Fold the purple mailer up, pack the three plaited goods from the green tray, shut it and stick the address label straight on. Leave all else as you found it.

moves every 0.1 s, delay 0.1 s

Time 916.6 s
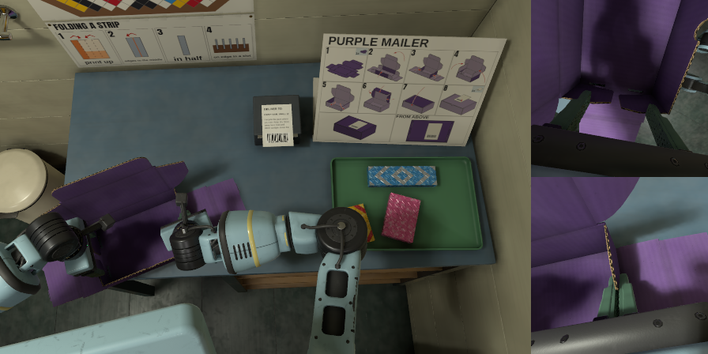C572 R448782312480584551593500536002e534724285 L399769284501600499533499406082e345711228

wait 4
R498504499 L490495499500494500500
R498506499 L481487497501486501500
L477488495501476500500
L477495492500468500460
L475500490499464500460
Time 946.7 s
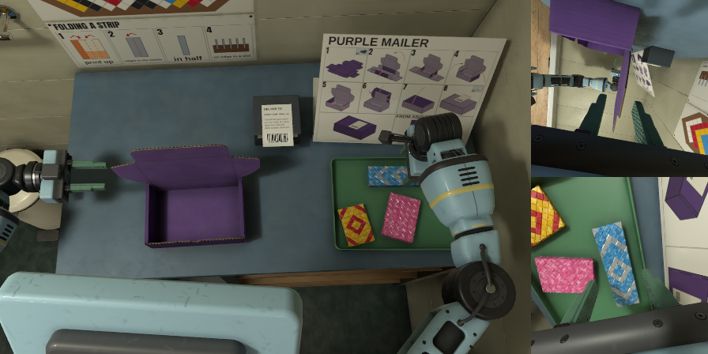C572 R585767335499600500500500600066e588708259 L408747326599509505495501600039e345734246

hold
hold
hold
hold
R500499500 L500500499
hold
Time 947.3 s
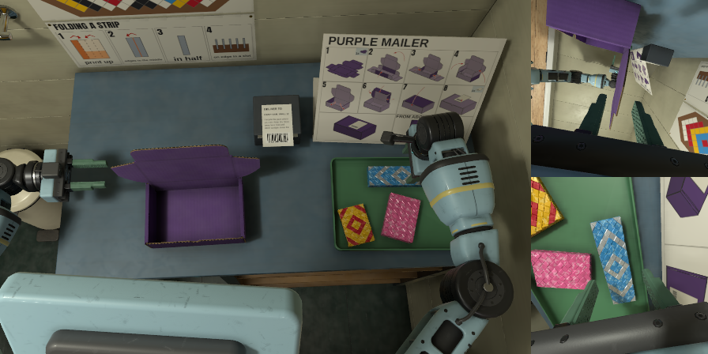C572 R585767335500600500500500600066e588708259 L408747326599509505495502600039e345734246

R500499500
hold
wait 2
R499510499500502500497 L506500500
R498521499500505500500 L513500501e505509501
R498530499500505500500 L520500502e509513502
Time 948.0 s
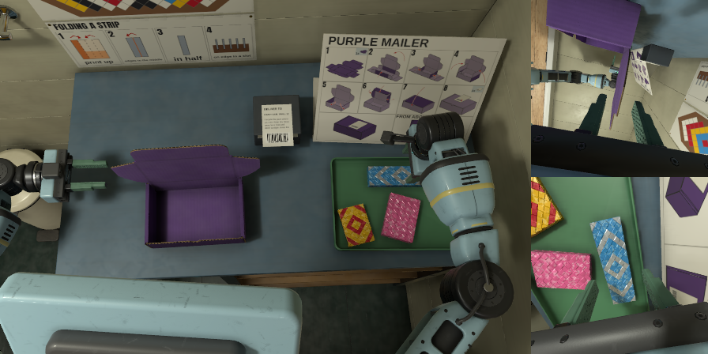C572 R585768335500600500501500600063e588708259 L409747326599509505495502600039e345735246

R499533499 L522500502e510513503
R499527499500501500500 L523499502e510511503
R500518499 L523501502e511511504
R500508500500500500497 L524500503e511508505
L524500502
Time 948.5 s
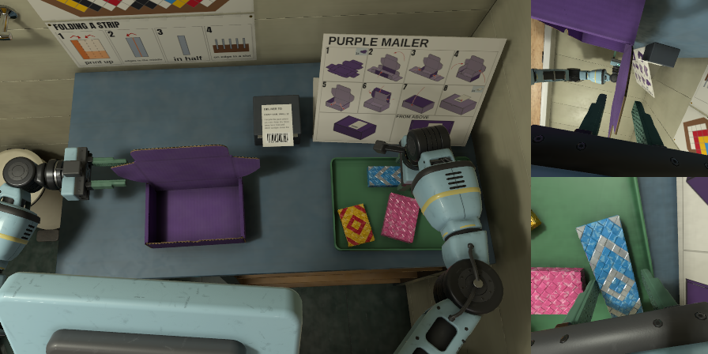C572 R585783335500600500506500600063e587715259 L422747327599509505495502600039e352742249

L523499502
L522500502
L517500502
L511500501
hold
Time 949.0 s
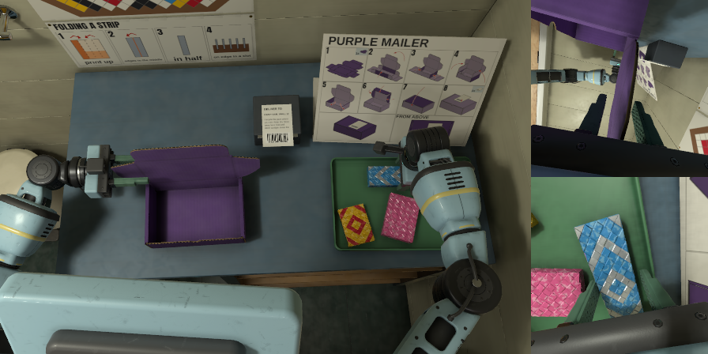C572 R585783335500600500506500600060e587715259 L433747328600509505495502600039e355743251

L501500500
R500500500500500500497 L500500500501500500497
hold
R500500500500500500497 L500501500500500500497
L500500500500500500497
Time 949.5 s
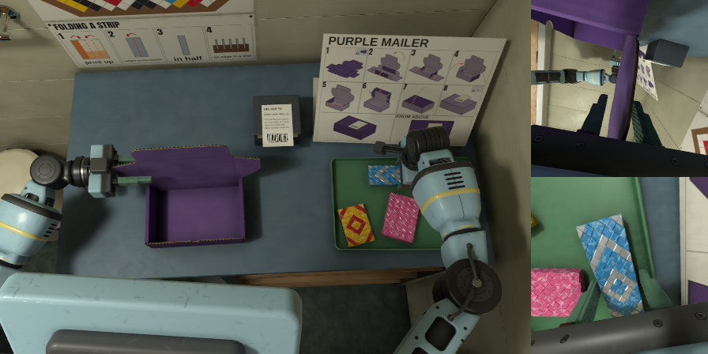C572 R585783335500600500506500600057e587715259 L434747328600508505495501600036e356744251

R500500500500500500497 L500500500500500500497
L500500500500500500497
R500500500500500500497 L500500500500500500497
L500500500500500500497
R500500500500500500497 L500500500500500500497
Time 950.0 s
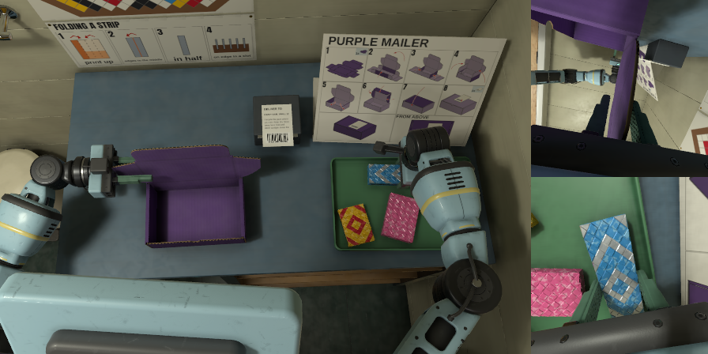C572 R585783335500600500506500600051e587715259 L434747328600508505495501600027e356744251

R500500500500500500497 L500500500500500500497
R500500500500500500497 L500500500500500500497
R500500500500500500497 L500500500500500500497
L500500500500500500497
L500500500500500500497
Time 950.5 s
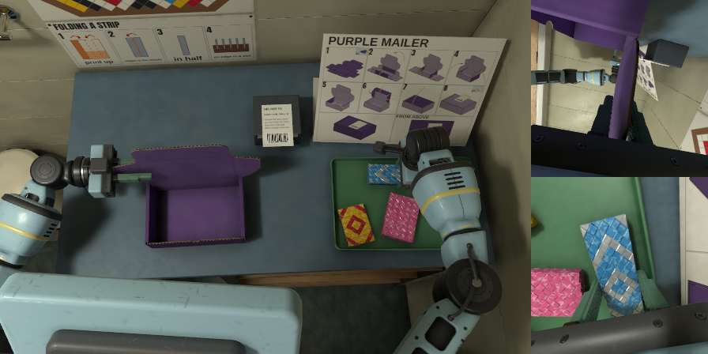C572 R585783335500600500506500600050e587715259 L434747328600508505495501600021e356744251

L500500500500500500497
L500500500500500500497
L500500500500500500497
L500500500500500500497
L500500500500500500497
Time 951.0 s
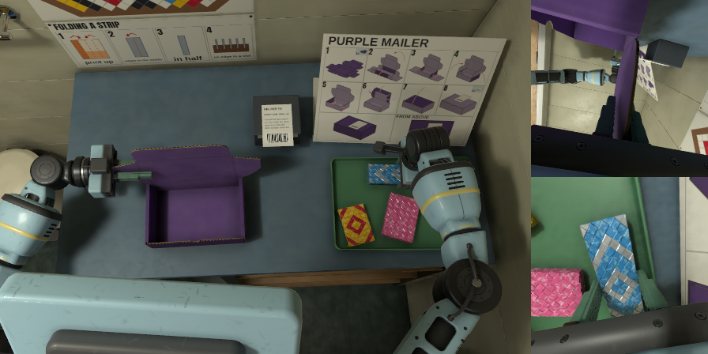C572 R585783335500600500506500600050e587715259 L434747328600508505495501600014e356744251

L500500500500500500497
hold
L500500500500500500497
hold
hold
